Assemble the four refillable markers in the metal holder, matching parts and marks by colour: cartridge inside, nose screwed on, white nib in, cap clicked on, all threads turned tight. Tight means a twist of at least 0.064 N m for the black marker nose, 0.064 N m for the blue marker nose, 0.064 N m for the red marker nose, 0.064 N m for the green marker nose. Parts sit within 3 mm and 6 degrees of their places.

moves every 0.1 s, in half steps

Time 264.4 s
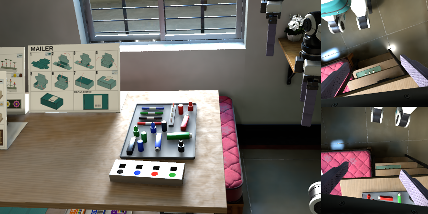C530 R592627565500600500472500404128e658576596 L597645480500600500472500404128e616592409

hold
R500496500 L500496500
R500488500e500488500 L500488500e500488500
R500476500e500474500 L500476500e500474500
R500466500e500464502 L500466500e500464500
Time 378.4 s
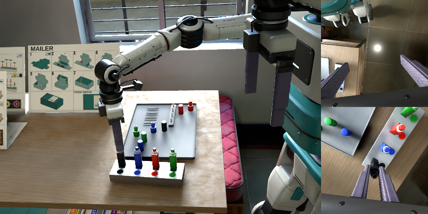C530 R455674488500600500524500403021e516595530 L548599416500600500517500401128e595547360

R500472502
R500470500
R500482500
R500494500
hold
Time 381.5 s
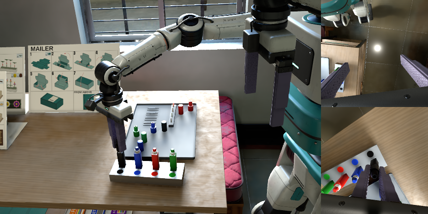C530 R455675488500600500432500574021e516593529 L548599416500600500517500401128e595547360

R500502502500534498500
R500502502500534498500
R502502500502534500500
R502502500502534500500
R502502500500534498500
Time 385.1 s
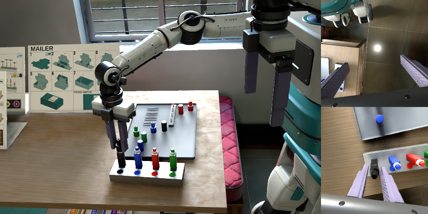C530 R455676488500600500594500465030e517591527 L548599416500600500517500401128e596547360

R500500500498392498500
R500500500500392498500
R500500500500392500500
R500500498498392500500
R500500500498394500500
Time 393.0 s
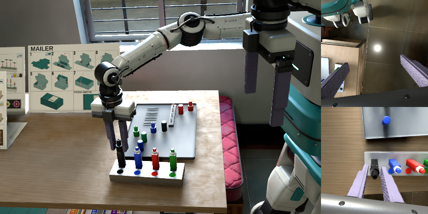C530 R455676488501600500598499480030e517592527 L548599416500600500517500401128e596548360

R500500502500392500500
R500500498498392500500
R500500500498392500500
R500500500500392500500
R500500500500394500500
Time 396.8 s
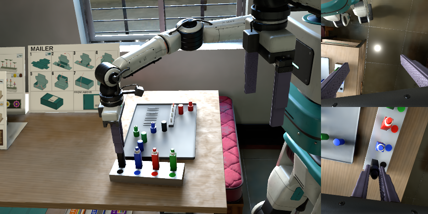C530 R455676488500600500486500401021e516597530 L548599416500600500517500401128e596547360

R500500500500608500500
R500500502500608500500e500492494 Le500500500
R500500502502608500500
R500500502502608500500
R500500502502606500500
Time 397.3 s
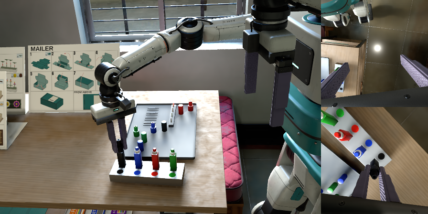C530 R455676488501600500408501461021e516596529 L548599416500600500517500401128e596547360

R500500502502606500500
R500500502502608500500
R500500502502608500500
R500500502502608500500
R502500502502608500500
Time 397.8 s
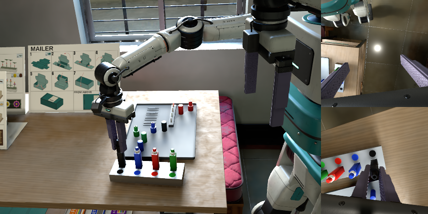C530 R455676488500600499419501559021e516595529 L548599416500600500517500401128e596547360

R502500502502608500500
R502500502502608498500
R502500500502608498500
R502500500502608498500
R502500500502606500500e500492490 Le500500500
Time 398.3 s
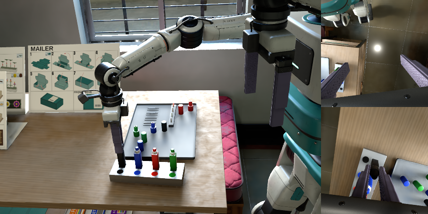C530 R455676488500600500509500600021e516595529 L548599416500600500517500401128e596547360

R502500500502606500500
R502500500502608498500
R502500500500608498500
R502500500500608500500
R502500500500608500500
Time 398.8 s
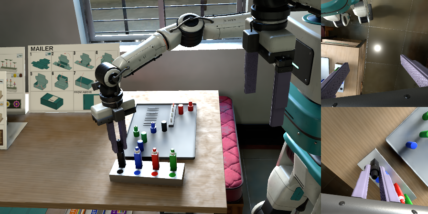C530 R455676488500600500590500544021e516593528 L548599416500600500517500401128e596547360

R502500500500608498500
R500500498500608498500
R502500498500606500500
R502500500500606500500
R500500500500600500500
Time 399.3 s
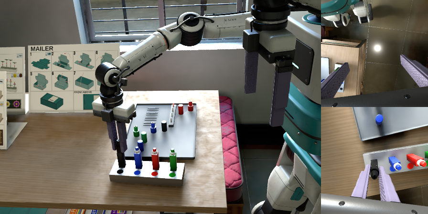C530 R455676488500600500585500447021e516592528 L548599416500600500517500401128e596547360

R500500500500562498500
R500500500500522500500
hold
hold
R500500500500500500510
R500500500500500500509
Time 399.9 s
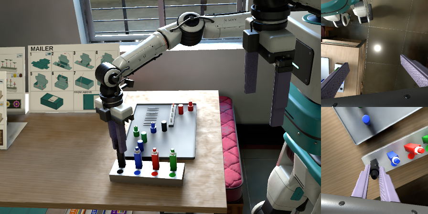C530 R455676488500600500573500432021e517592528 L548599416500600500517500401128e596547360

hold
hold
R500500500500492500500
R500500500500456500500
R500500500500418498500e502500492
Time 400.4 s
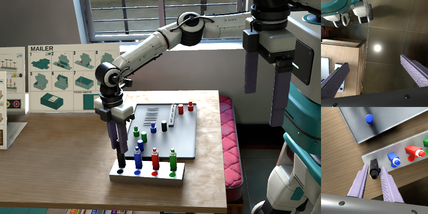C530 R455676488500600500582500443030e517592528 L548599416500600500517500401128e596547360

R500500500500400498500
R500500500500398500500
R500502500498398500500
R500500500498398500500
R500500500500398500500
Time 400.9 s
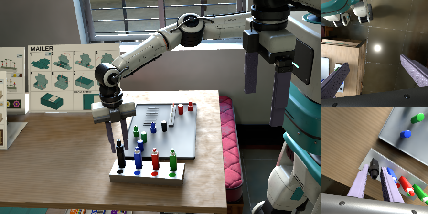C530 R455676488501600500594499535030e516593528 L548599416500600500517500401128e596547360

R500500500500396500500
R500500498498396500500
R498500500498398500500
R500500500500398500500
R500500500500398500500
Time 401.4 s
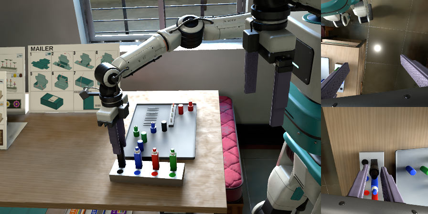C530 R455676488501600500522499597030e516594528 L548599416500600500517500401128e596547360

R500500500498398500500
R500500502498398500500
R500500500500398500500
R500500500500404500500
R500500498500440500500
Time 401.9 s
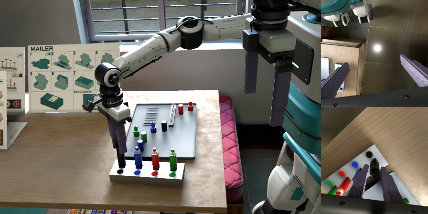C530 R455676488501600500433500574030e516595529 L548599416500600500517500401128e596547360

R500500502500480500500
R500500500
R500500500500500500470
hold
hold
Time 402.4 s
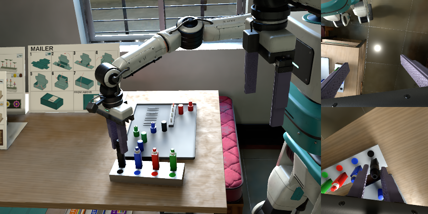C530 R455676488501600501426500567030e516595529 L548599416500600500517500401128e596547360

hold
hold
hold
hold
hold
R498500500500544500504
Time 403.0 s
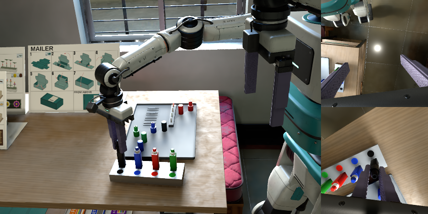C530 R455676488501600500429500571021e516595529 L548599416500600500517500401128e596547360

R500500500500586500500
R500500500500600500500
R498500500502602500500
R498500500502602500500
R500500500502600502500e500488500 Le500502500
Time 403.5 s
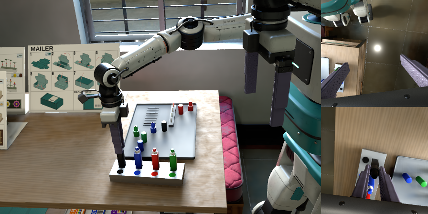C530 R455677488501600500517500598021e516595528 L548599416500600500517500401128e596547360

R500500502502600502500
R500500502502598500500
R500500502502574500500
R500500502502550500500
R500500502502540500500
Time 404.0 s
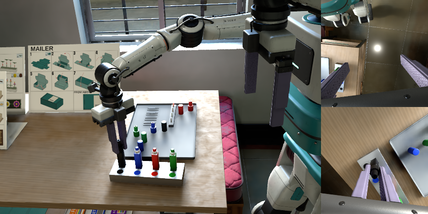C530 R455677488501600500577500564022e516594528 L548599416500600500517500401128e596547360

R500500502502536500500
R502500500500536500500
R500500500500488500500
hold
hold
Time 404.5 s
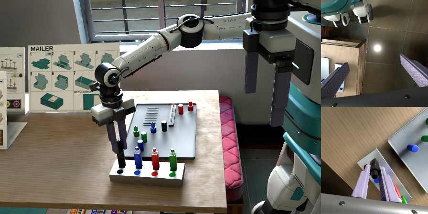C530 R455677488501600500580500560021e516594528 L548599416500600500517500401128e596547360

hold
hold
R500500500500542500500
R500500500500584500500
R500500500502598500500
R500500500502594500513
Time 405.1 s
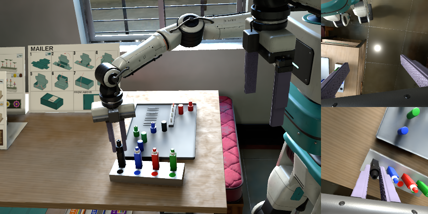C530 R455677488500600500600500506022e516593528 L548599416500600500517500401128e596547360

R500500500500560500500
R500500498500522500500
hold
hold
hold
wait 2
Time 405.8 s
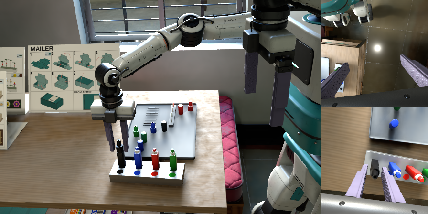C530 R455677488500600500599500488034e517593527 L548599416500600500517500401128e596547360

R500468500
R502436506500498500500
R512436528500484500500
R523456552500470498503
R527474564498464498500
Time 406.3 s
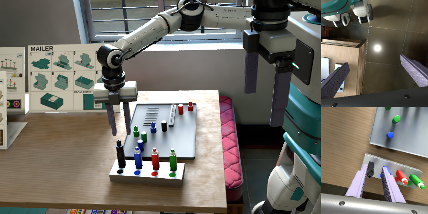C530 R458664496500600500600500503034e517583537 L548599416500600500517500401128e596547360

R529488566498462500500
R529496566500462500500
R529502566500462498500e517484568
R529506568500462498500
R529510568500462500500
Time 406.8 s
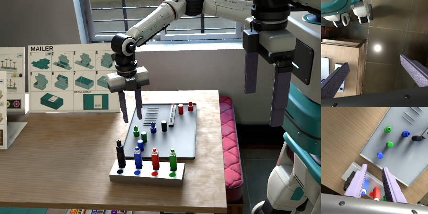C530 R466664514500600500592500539037e521577559 L548599416500600500517500401128e596547360

R529514566502464500500
R527516566502464498500
R527520566500462498500
R529526566500462500500
R529534566500462500500
